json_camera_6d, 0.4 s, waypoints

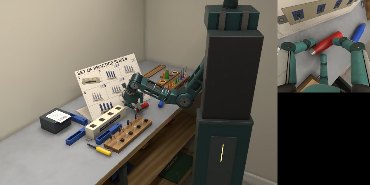R -3 79 1777, 33 54 78, 94 -18 -28, 49, tips 0 -32 152, 29 17 153, -28 16 153. Base. Camera 922, -2 -89 -46
{"arm": {"position": [-0.003, 0.079, 1.777], "rotation": [0.008, -0.825, 0.565, 0.944, -0.180, -0.277], "gripper": 0.049, "thumb": [0.000, -0.032, 0.152], "index": [0.029, 0.017, 0.153], "middle": [-0.028, 0.016, 0.153]}, "base": [0.000, 0.000, 0.000]}

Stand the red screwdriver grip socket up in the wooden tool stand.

{"arm": {"position": [-0.003, 0.086, 1.781], "rotation": [0.008, -0.825, 0.565, 0.945, -0.179, -0.274], "gripper": 0.049, "thumb": [0.000, -0.032, 0.152], "index": [0.029, 0.017, 0.153], "middle": [-0.029, 0.016, 0.153]}, "base": [0.000, 0.000, 0.000]}
